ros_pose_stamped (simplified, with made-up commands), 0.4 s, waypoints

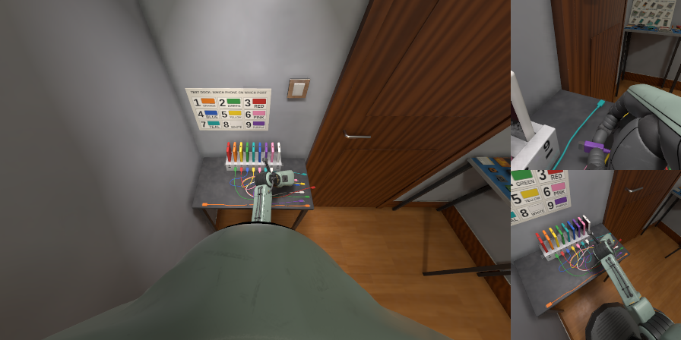R 646 -143 820, 53 4 -85, 6 -100 0, 0, tips 22 43 128, 25 65 131, 8 54 76, -14 52 68. Base. Camera 103 1 1644, 58 1 -82, 2 -100 0
pose: {position: {x: 0.6462, y: -0.1434, z: 0.8200}, orientation: {x: -0.960, y: -0.031, z: -0.278, w: 0.009}}
gripper: {position: 0.0000}
thumb: {thumb_x: 0.0219, thumb_y: 0.0432, thumb_z: 0.1278}
index: {index_x: 0.0247, index_y: 0.0654, index_z: 0.1307}
middle: {middle_x: 0.0083, middle_y: 0.0542, middle_z: 0.0755}
ring: {ring_x: -0.0136, ring_y: 0.0516, ring_z: 0.0677}
base: {forward: 0.0000, left: 0.0000, turn_left: 0.000}

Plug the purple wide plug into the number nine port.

pose: {position: {x: 0.6103, y: -0.0960, z: 0.8808}, orientation: {x: -0.950, y: -0.131, z: -0.282, w: 0.016}}
gripper: {position: 0.0002}
thumb: {thumb_x: 0.0231, thumb_y: 0.0500, thumb_z: 0.1249}
index: {index_x: 0.0258, index_y: 0.0584, index_z: 0.1268}
middle: {middle_x: 0.0082, middle_y: 0.0534, middle_z: 0.0761}
ring: {ring_x: -0.0136, ring_y: 0.0509, ring_z: 0.0681}
base: {forward: 0.0001, left: 0.0000, turn_left: 0.000}
